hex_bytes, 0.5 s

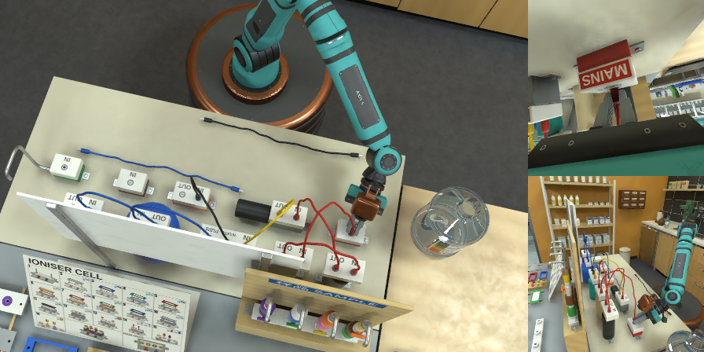R 342 1639 412, -33 51 -80, 92 0 -38, 12. Base. Camera 2494, 5 94 33, 100 -5 0

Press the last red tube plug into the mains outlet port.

7C97FF7E07FF7EC7FDC02800800800
